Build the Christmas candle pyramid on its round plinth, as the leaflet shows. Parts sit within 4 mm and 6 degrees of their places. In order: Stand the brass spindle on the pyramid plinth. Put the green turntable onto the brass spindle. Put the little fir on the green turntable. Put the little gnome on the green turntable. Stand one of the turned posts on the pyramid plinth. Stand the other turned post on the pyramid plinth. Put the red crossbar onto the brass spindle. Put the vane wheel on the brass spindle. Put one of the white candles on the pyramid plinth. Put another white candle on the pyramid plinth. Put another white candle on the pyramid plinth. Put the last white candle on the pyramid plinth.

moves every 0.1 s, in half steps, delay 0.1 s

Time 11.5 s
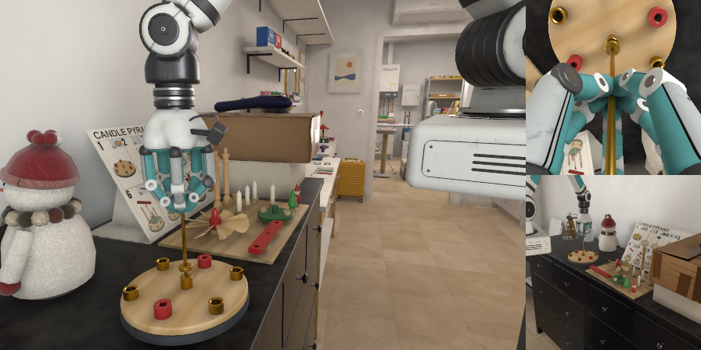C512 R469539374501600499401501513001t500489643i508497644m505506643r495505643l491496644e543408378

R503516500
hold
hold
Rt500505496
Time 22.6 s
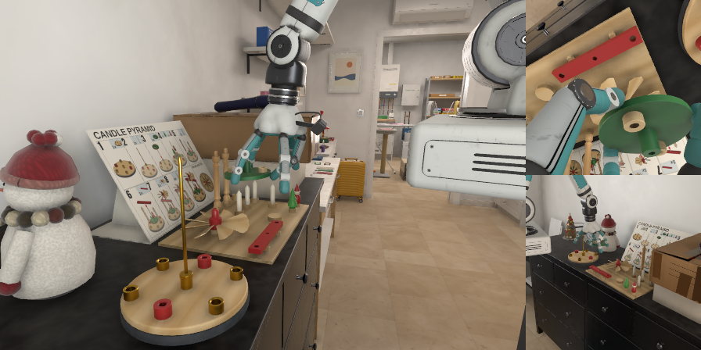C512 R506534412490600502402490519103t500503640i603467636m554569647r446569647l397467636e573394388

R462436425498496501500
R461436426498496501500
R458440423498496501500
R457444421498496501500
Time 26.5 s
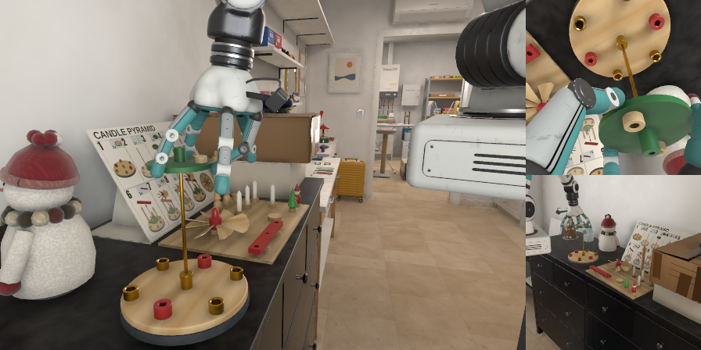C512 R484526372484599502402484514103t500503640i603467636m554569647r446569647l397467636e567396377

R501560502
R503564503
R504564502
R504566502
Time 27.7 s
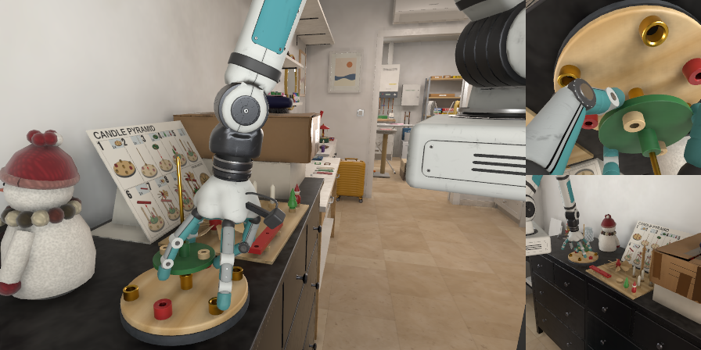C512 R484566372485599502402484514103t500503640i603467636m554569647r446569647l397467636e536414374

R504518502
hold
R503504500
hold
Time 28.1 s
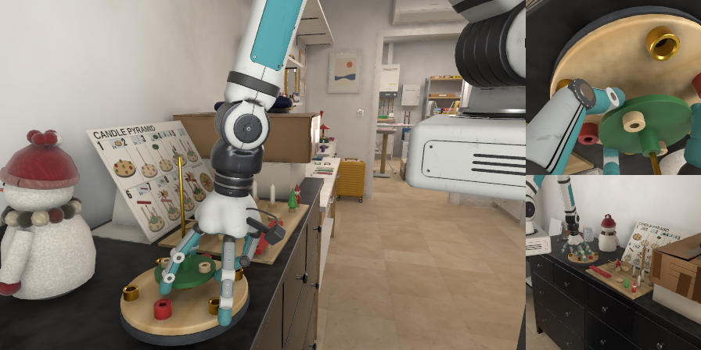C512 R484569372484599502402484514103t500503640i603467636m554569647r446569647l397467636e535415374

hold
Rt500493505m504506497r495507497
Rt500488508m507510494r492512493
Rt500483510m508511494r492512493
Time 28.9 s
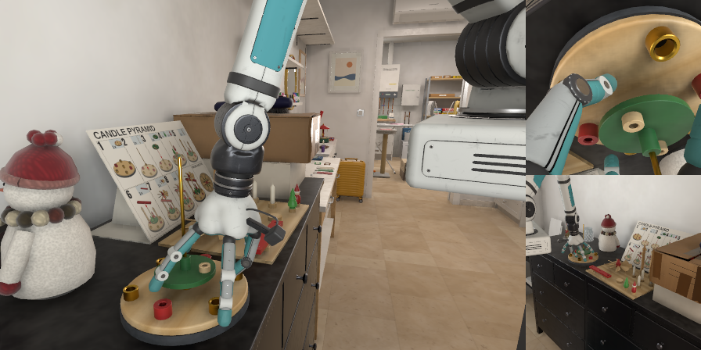C512 R484569372484599502402484514126t500495645i603467636m561583640r438583639l397467636e535415374

Rr502500501
hold
Rr501500500
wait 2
R508482501
R516462500
R520454499
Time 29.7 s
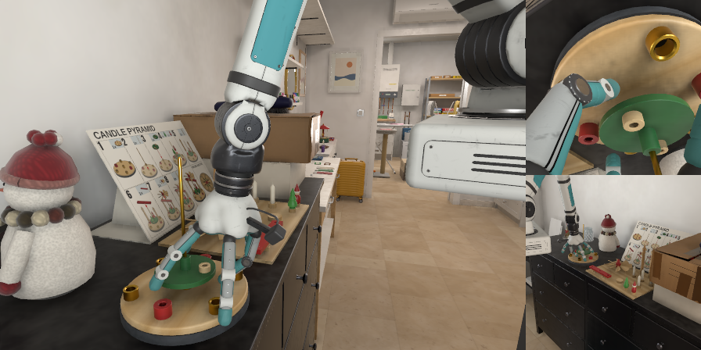C512 R485567372484599502402484514124t500495645i603467636m561583640r440583640l397467636e538412375

R520460499
R512476498
hold
hold
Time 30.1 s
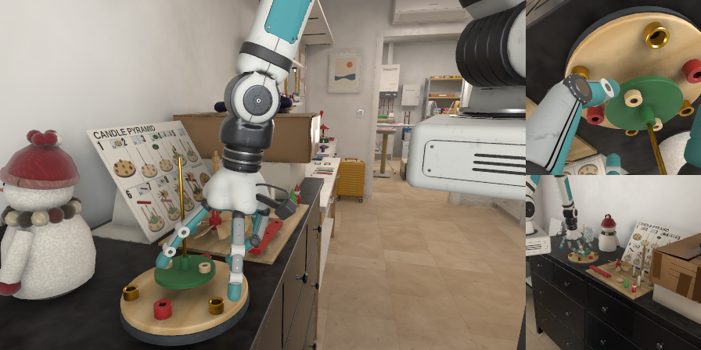C512 R487559372484599502402484514124t500495645i603467636m561583640r440583640l397467636e544408375

hold
R504500502t500498500i496501503m498498502r502497502l504501503
R504500502t500493501i490503507m495494504r505494504l510503507
Rt500486502i487504508m494492505r506492505l513504508
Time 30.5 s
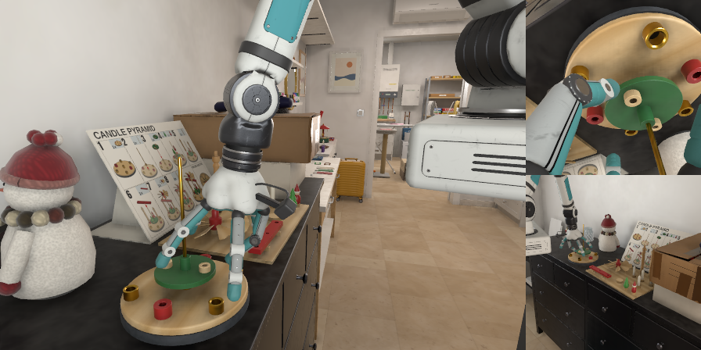C512 R487559372484599502402484514123t500495645i601467637m560582641r440582641l398467637e544408375

Rt500484502i488504507m495493504r505493504l513504507
Rt500478503i491503505m496495503r503495503l509503505
Rt500479501r502497502l506502503
Rt500480500i497501502
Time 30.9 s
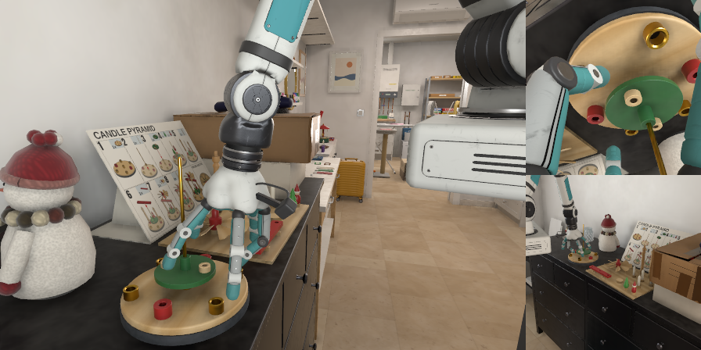C512 R487559372484599502402484514124t500474648i588471645m554574645r446574645l412471645e543408375

Rt500482499r501499501
Rt500480499
Rt500479500i499500500
Rt500474500
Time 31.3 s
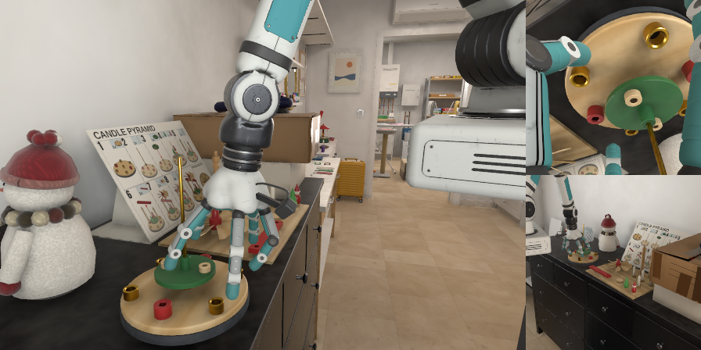C512 R487559372484599502402484514138t500450647i586472647m553573646r447573646l414472646e543408375

Rt500476500
Rt500478499
Rt500484499i499500500m499499500r501499500l501500500
R516498510t500502499i496502500m497496500r503496500l505502500
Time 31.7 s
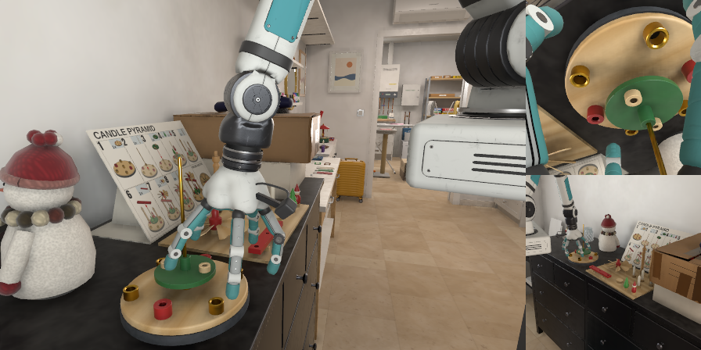C512 R487559372484599502402484514157t500421647i586472646m553573646r447573647l414472646e543408375

R538492523499500498500t500510500i493503500m495493500r505494500l508503500
R558488543499502496500t500510500i491503500m494492500r506492500l510503500
R570486561499506493500t500505500i490503500m494491500r506492500l510503500
R569488578501512489500t500503500i490503500m494491500r506491500l510503500
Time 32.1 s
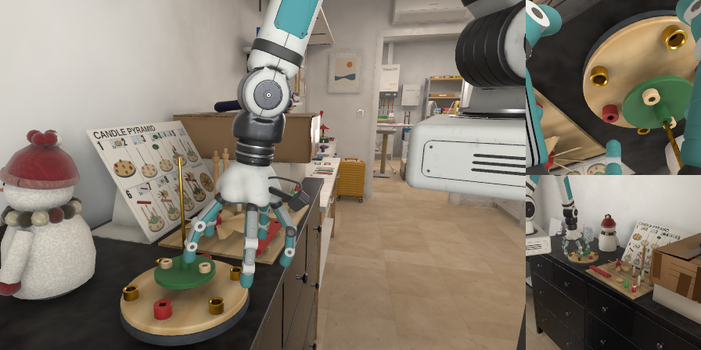C512 R496557378486599502402486515140t500427647i577475647m547565647r453565647l423475647e550404379

R561490590502516487500i489503500m493491500r506491500l510503500
R549492600505520488500t500503500i489504500m493491500r507491500l511503500
R540494605509524489500t500504500i489504500m493491500r507491500l511504500
R530498609511528491500t500505500i489504500m493490500r507491500l511504500
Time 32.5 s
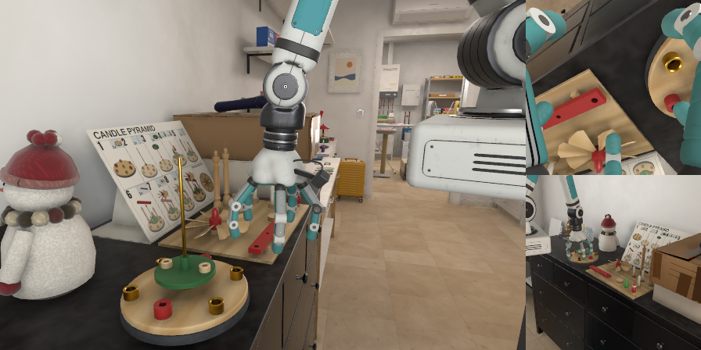C512 R508555398495600505404494527121t500431647i564479647m540555646r460555647l436479647e554402388

R521498611512528492500t500506500i489503500m493490500r507491500l511504500
R517500612513528494500t500507500i489503500m493490500r507491500l511504500
R514500612516530497500t500508500i489504500m493490500r507490500l511504500
R512500613516530500500t500509500i489504500m493490500r507490500l511504500
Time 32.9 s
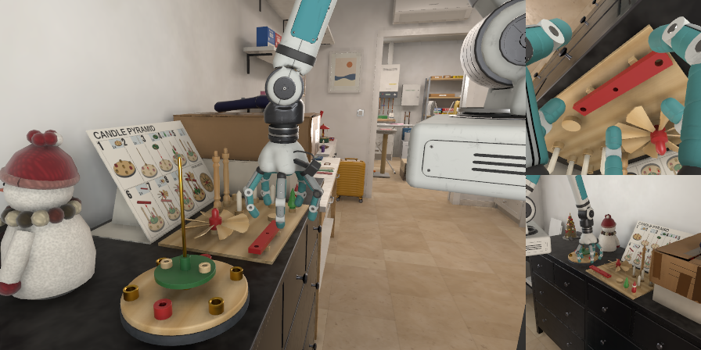C512 R513555421502599513411496546098t500438647i552483647m532543646r468545647l448483647e555403397

R512500613517530501500t500509500i489504500m493490500r507490500l512504500
R514502615517528504500t500509500i488504500m493490500r507490500l512503500
R514500615519526507500t500510500i488504500m493490500r507490500l512503500
R519500612518526509500t500511500i488504500m493491500r507490500l511503500
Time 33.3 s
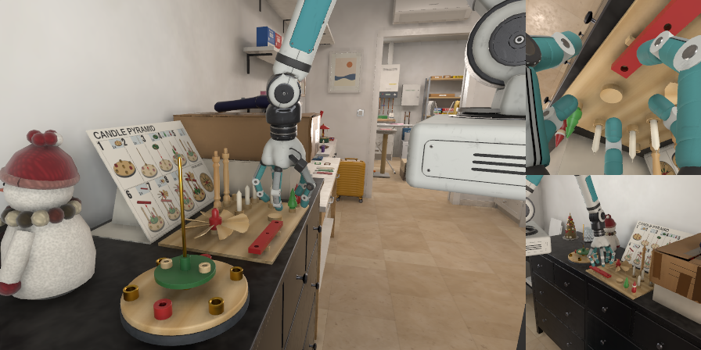C512 R516554446504597522423488563072t500449647i539487647m524532647r476533647l461487647e555406407

R521500611516524510500t500511500i494502500m497496500r503495500l505502500
R524500608516522510500t500512500i494502500m497496500r503495500l505502500
R527498603515520511500t500511500m498497500r502497500l504502500
R526496586513516510500t500503499i497501499m499498499r502498499l502501499
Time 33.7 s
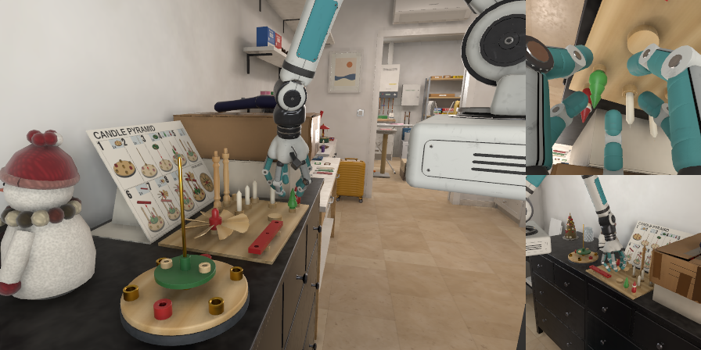C512 R520554469502595532436476573052t500463647i530490647m519526647r481526647l469490647e558408416

R523498564511512507500t500504498i492502497m495493497r505493497l509503497
R515500540505508503500t500502500i499500500m499499500r501499500l501500500
Rt500503501
Rt500502501
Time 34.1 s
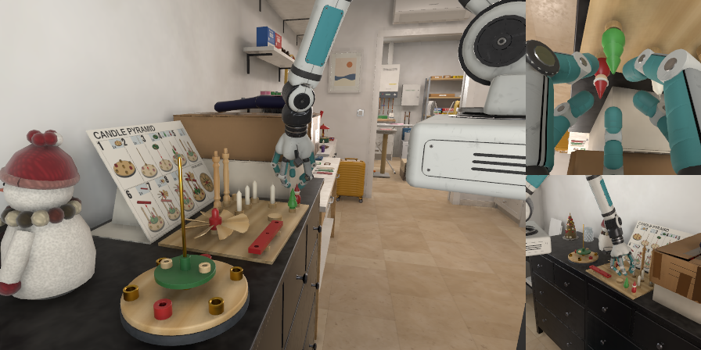C512 R525554481501593537443470577041t500468646i525492646m516522645r484522646l474492646e559409419

Rt500501500i499500500m499499500r501499500l501500500
Rt500502500i501500500m501501500r499501500l499500500
Rt500502500
Ri501500500m501501500r499501500l499500500
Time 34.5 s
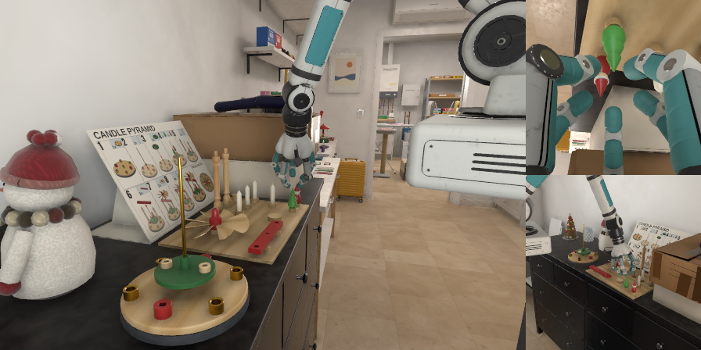C512 R524553481501593537443470577042t500470647i527491647m517523646r483523647l472491647e559409419

hold
hold
R502524499
R502548499
R502568499
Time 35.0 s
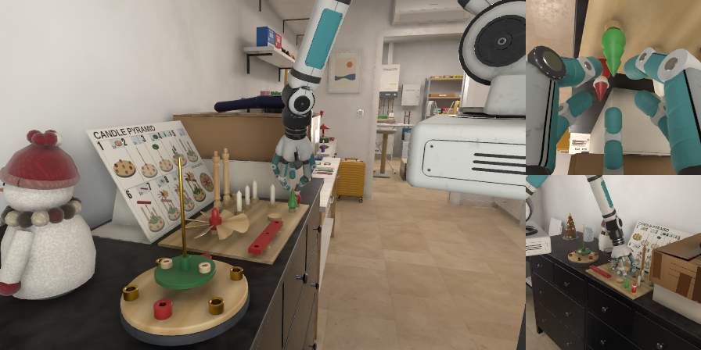C512 R524558481501593537443470577042t500471647i527491647m517523646r483524647l472491647e557412422

R502574499503500500500
R503564497
R502544499
R504524499
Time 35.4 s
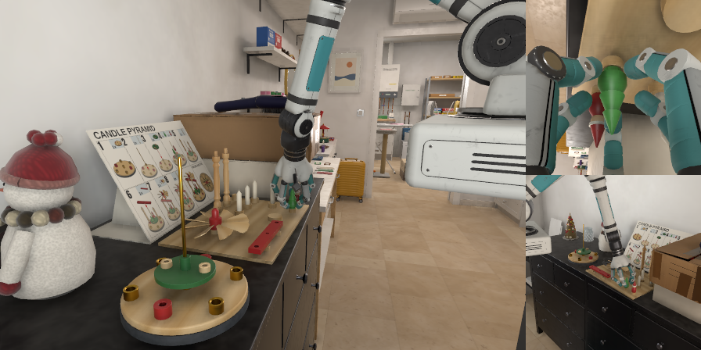C512 R524571481501592538443469576042t500471647i527491647m517523646r483524647l472491647e550421428

hold
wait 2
Rt500502500i498500500m499499500r501499500l502500500
Rt500505500i495501500m497497500r503496500l505501500
hold
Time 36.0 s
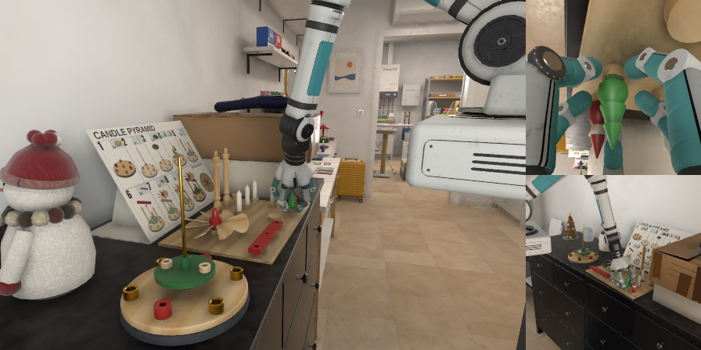C512 R524572481501592538443469576041t500472647i527491647m517523646r483523647l473491647e550421429

Rt500505500i495502500m497497500r503496500l505502500
Rt500505500i495502500m498496500r503496500l505502500
Rt500505500i495502500m498496500r503496500l505502500
Rt500505500i495502500m498496500r503496500l505502500
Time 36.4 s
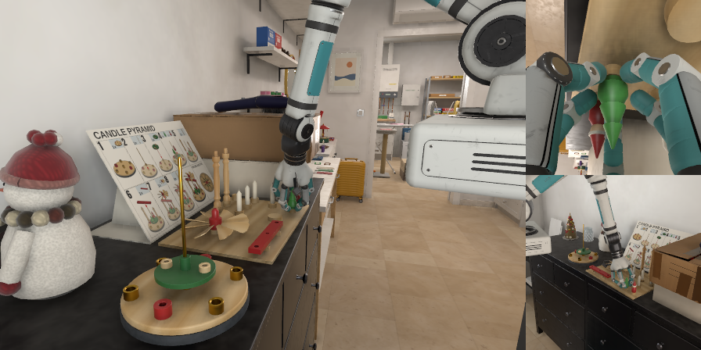C512 R524572481501592538443469576030t500478647i521493647m514519646r486519647l479493647e550421429

Rt500505500i495502500m497496500l505502500
Rt500501500i498501499m499500500r501498499l502500499
Rt500504497i493502496m496495497r505493496l507502496
Rt500508494i487504492m493490493r509488492l513504492
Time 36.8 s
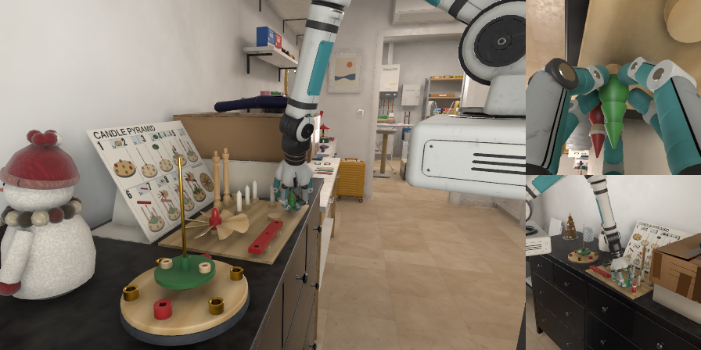C512 R524572481501592538443469576027t500480648i519494648m513518647r487518648l480494648e550421429

Rt500512493i484505490m491487491r511486490l516505490
R502500499i484505491m491488492r510486491l515505491
R502490499t500510495l515505492
R502478499r509487492
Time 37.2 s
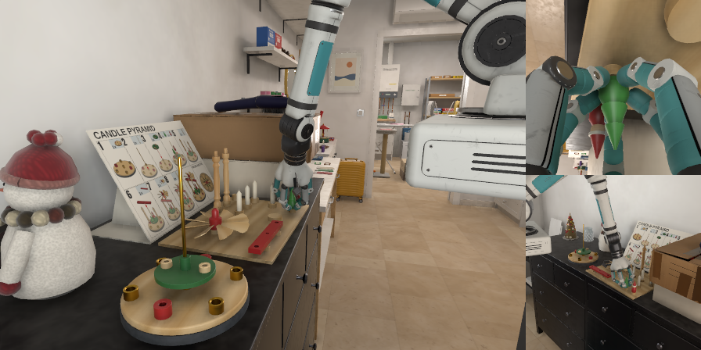C512 R524571481501592538443469576023t500481646i518494646m512516646r488516646l482494646e551421428

R495476488498498501500
R488478474498494501500
R475478453500492500500
R466476432500490500500
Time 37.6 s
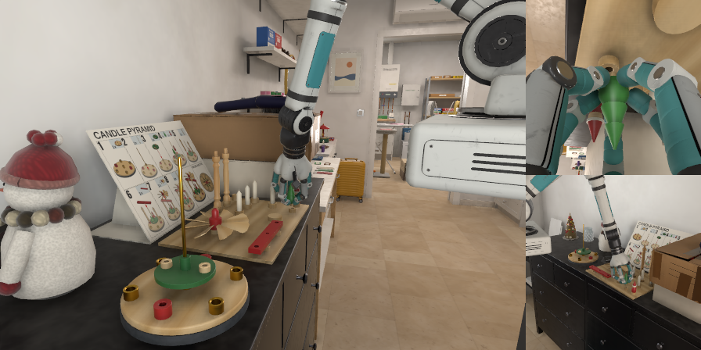C512 R522566478500593538441469575023t500481646i518494646m512516646r488516646l482494646e551416423

R464474415497486500500
R468472404497484500500
R470472400497484500500
R473474397497482500500
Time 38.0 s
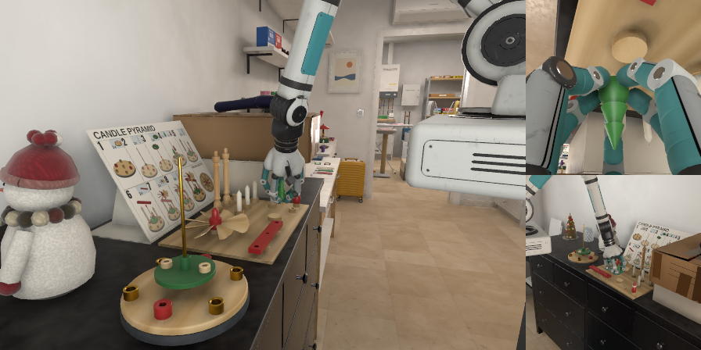C512 R513559459496593537434470569023t500481646i518494646m512516646r488516646l482494646e551409410

R477478396496480501500
R481480395497480503500
R486480394498480501500
R487482393497480500500
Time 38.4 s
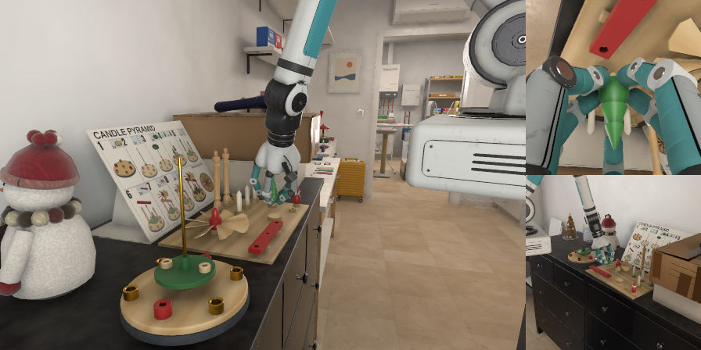C512 R508554436491593534425471559023t500481646i518494646m512516646r488516646l482494646e554403396

R486486394497478500500
R484490395497478500500
R481494395497478500500
R479498395497478500500
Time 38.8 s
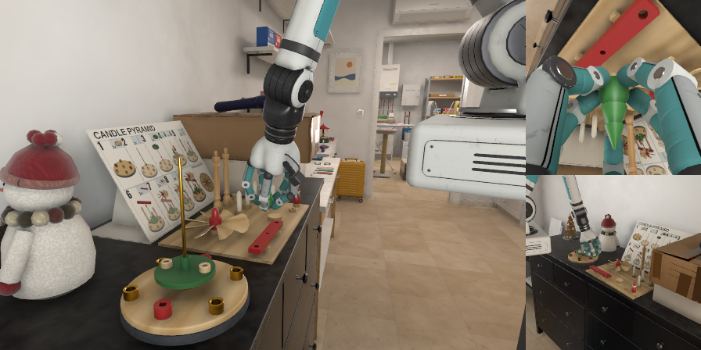C512 R503550413486594532416472546023t500481646i518494646m512516646r488516646l482494646e556401385

R471504396498480501500
R463508398498480501500
R454514403499480498500
R445516410499482498500
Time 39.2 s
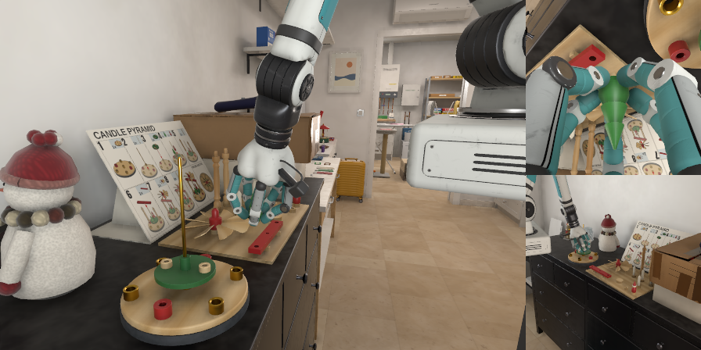C512 R496550391481594529410472533023t500481646i518494646m512516646r488516646l482494646e552402375

R438520421500484500500m490490492
R437520433498486501500
R446518452498488501500
R461514470498492501500
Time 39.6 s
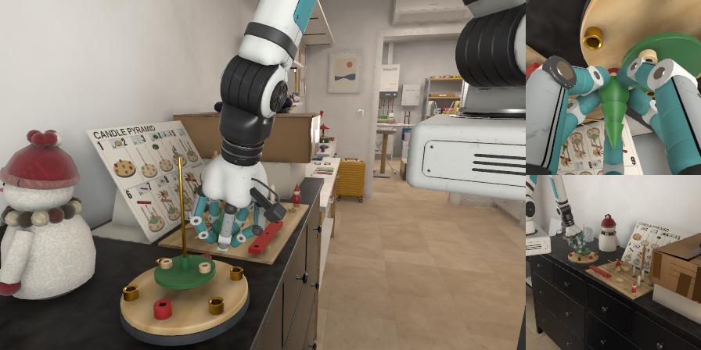C512 R482554374479594527407472523023t500481646i518494646m512516645r488516646l482494646e544408368

R481508487
R495502497500498500500
hold
hold
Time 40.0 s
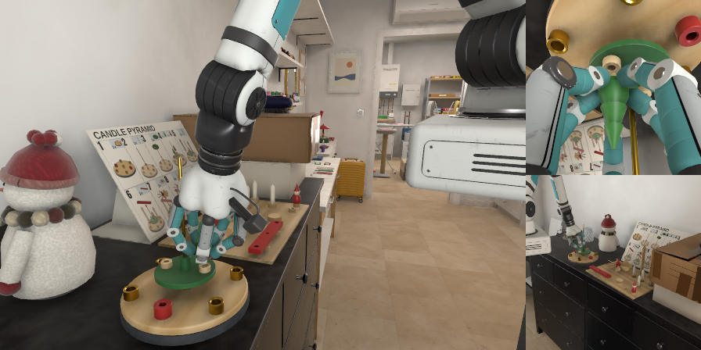C512 R478555371478594527406472520023t500481646i518494646m512516645r488516646l482494646e542410367

R503502500498500501500
hold
R504502502
R507506505
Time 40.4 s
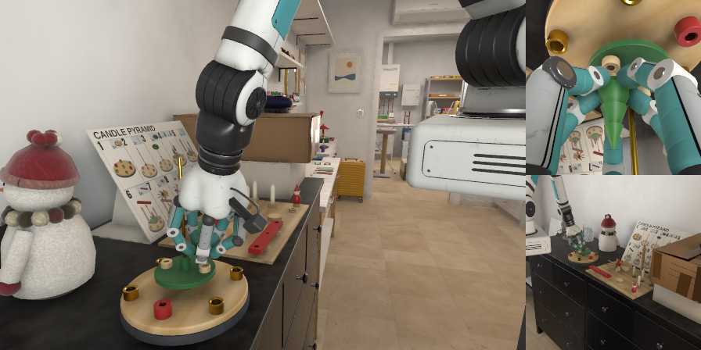C512 R478555371478594526406472520023t500481646i518494646m512516645r488516646l482494646e542410367

R505508506497500500500
R504508505
R503508500
R503510500t500510496m491490494
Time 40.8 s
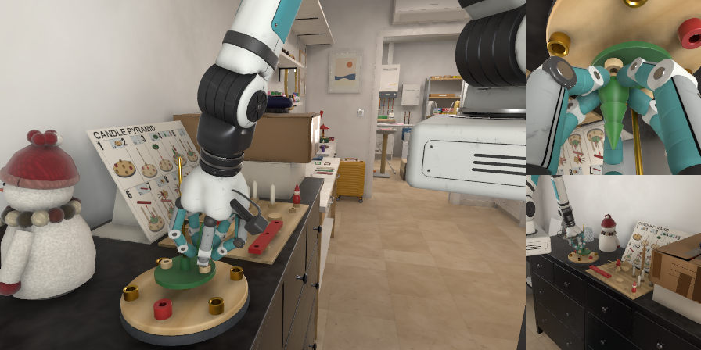C512 R478557372478594525406473521023t500481646i518494646m512516645r488516646l482494646e541410368

R503512500
R503514500
R503514500
hold
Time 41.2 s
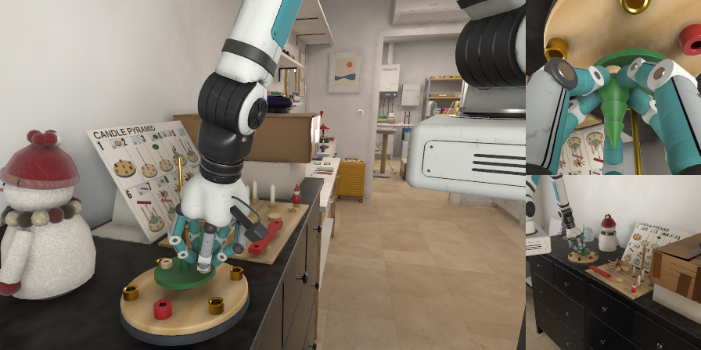C512 R478559372478594525406473521023t500481647i518494646m512516646r488516646l482494646e540412367

hold
hold
hold
hold
R503500503
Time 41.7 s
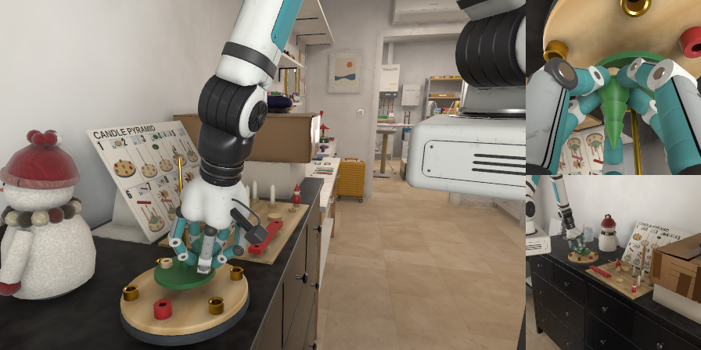C512 R478560372478594525406473521023t500481647i518494646m512516646r488516646l482494646e540412367

R504500505
hold
hold
R503502500
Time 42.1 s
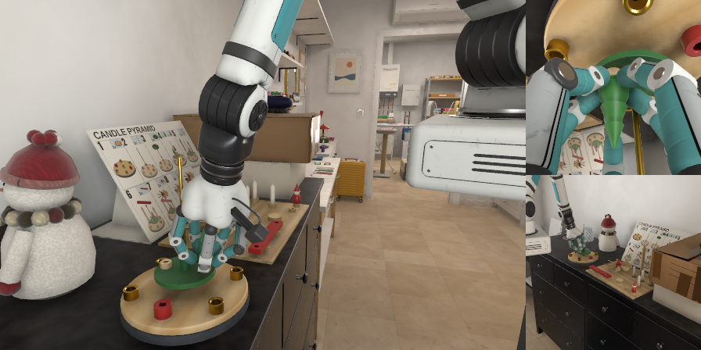C512 R478559372478594525406473521023t500481647i518494646m512516646r488516646l482494646e540412367

hold
Rt500505497i492502496m495494496r505494496l508503496
Rt500499500i499500500m500499500r500499500l501500500
Ri501500500m500501500r500501500l499500500
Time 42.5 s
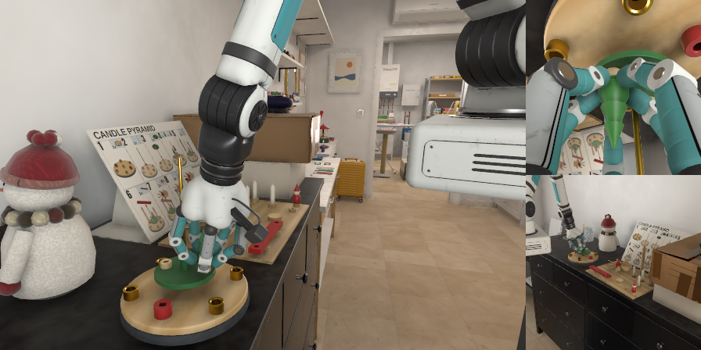C512 R478559372478594525406473521025t500480647i518494647m512516646r487517647l481494647e540412367

Ri501500500m500501500
Rt500499500m500501500r500501500l499500500
Ri501500500m501501500
Rt500495499i505498499m503504499r497504499l496498499
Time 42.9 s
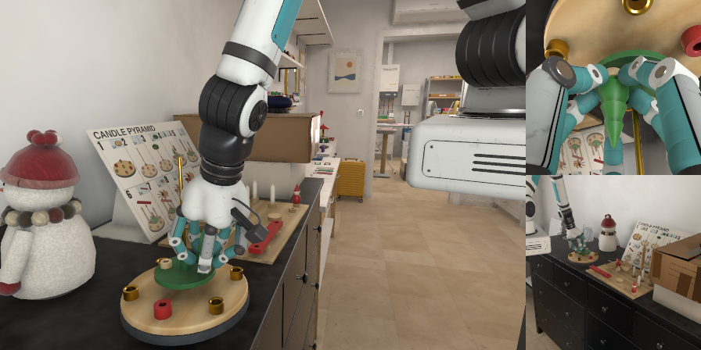C512 R478559372478594525406473521028t500479647i520493647m513518646r487518647l479493647e540412367

Rt500492499i509497499m505507499r495507499l492497499
Rt500493500i508498500m504506500r496506500l493498500
Ri505499501m502503501r498503501
hold
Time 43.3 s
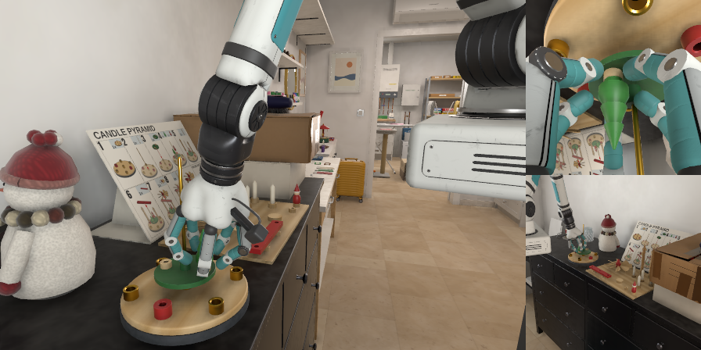C512 R478559372478594525406473521042t500471647i528491647m517524646r483524647l473491647e540412367

hold
R503490500
R503470500
R506452500
R506442500
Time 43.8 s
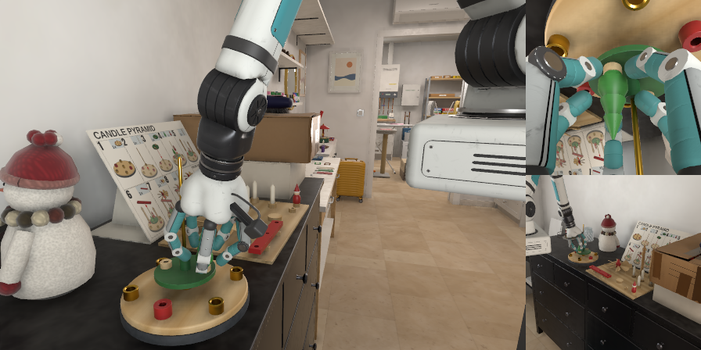C512 R478555372478594525406473521042t500471647i528491647m517523647r483524647l472491647e544408368

R508446503
R514462507
R530474519500500497500
R550476534499500496500
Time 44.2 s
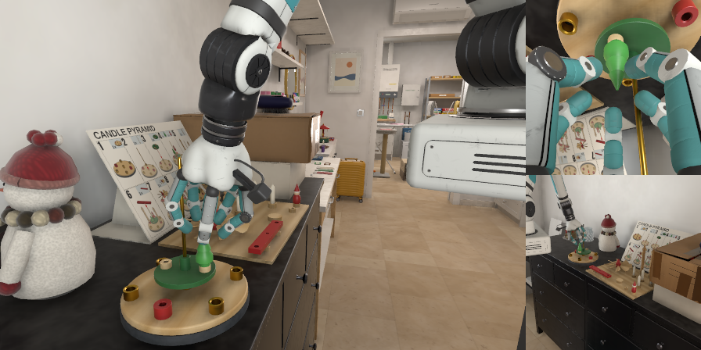C512 R480545373478594525406473520042t500471647i528491647m517523647r483524647l472491647e552403371

R565478552496502495500
R571480571495504494500
R570486585495508491500
R564492593495514491500
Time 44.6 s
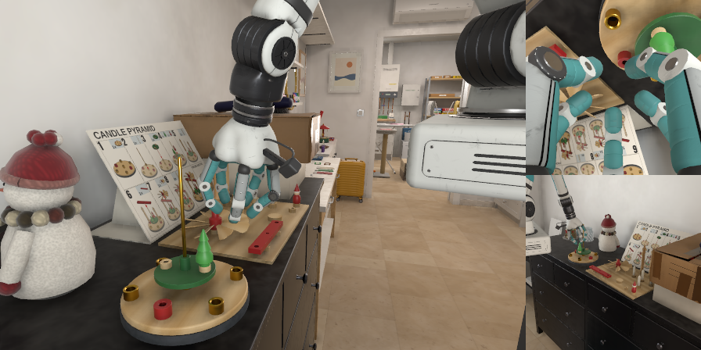C512 R494540385482596522405477523042t500471647i528491647m517523647r483524647l472491647e564397378

R555500598495520491500
R547506602498524491500
R540508605501526492500
R536512606502528493500
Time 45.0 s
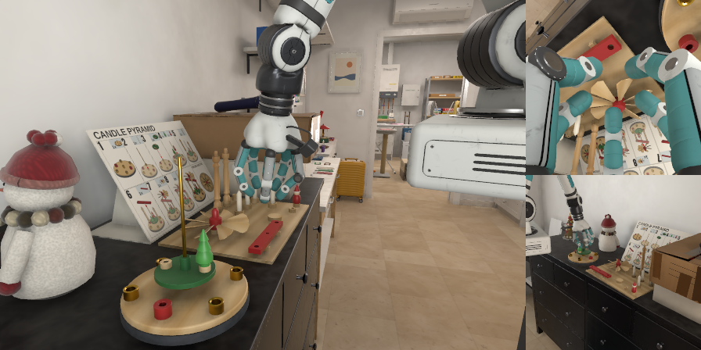C512 R505540406492597521409484538042t500471647i528491647m517523647r483524647l472491647e567396385

R534514608502528493500
R531516607503530495500
R528518607506530498500
R527520609509530498500
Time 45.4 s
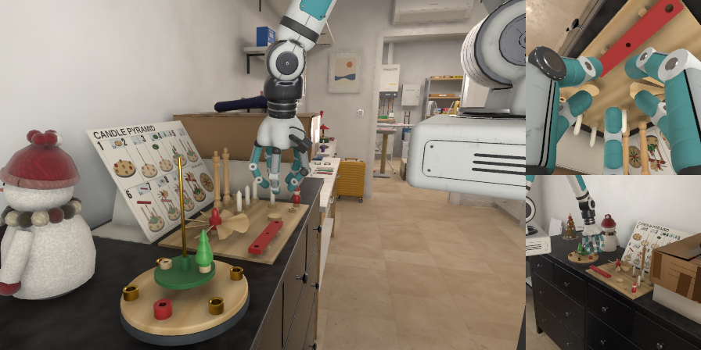C512 R512542429500598522418488556042t500471647i528491647m517523647r483524647l472491647e564398394

R525520610510530499500
R522520610510530502500
R524522608511530504500
R525522610514528504500
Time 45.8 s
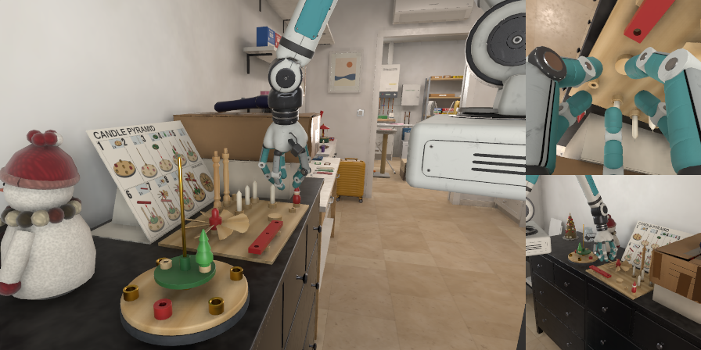C512 R518547453505596527432484572042t500471647i528491647m517523647r483524647l472491647e560403406

R527520609512526505500
R526520607512526505500
R527520606514524507500
R529518602512520508500
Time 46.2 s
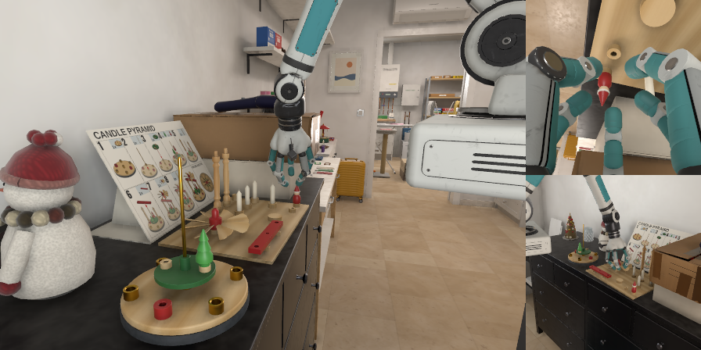C512 R523551476508594533448476582042t500471647i528491647m517523647r483524647l472491647e558409417

R527514587510518505500
R522512568508514503500
R514508544507508502500
R508504519
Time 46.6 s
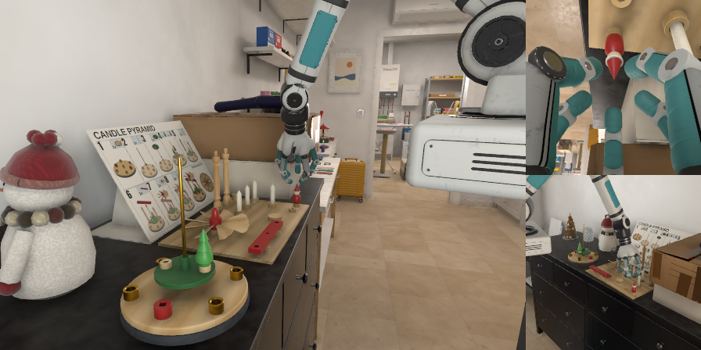C512 R529553493509592537459469586042t500471647i528491647m517523647r483524647l472491647e559413425

hold
hold
hold
hold
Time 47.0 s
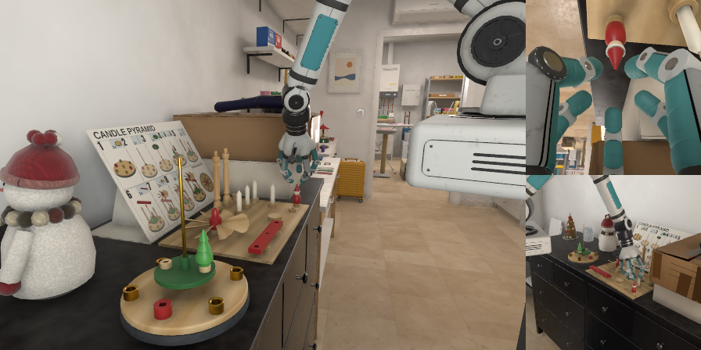C512 R529553494509592538460468586042t500471647i528491647m517523647r483524647l472491647e559413425

hold
R500502497
R499502496
R500502497
hold
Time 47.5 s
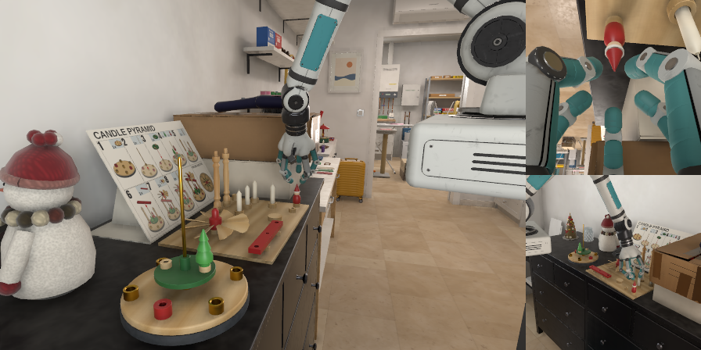C512 R529553494509592538460468586042t500471647i528491647m517523647r483524647l472491647e559413425

hold
R503524500498502501500t500501499i498500499m499499499r501498499l502501499
R501548502t500505498i493502497m496495497r504494497l506502497
R501566502t500501500i498500500m499499500r501498500l501500500
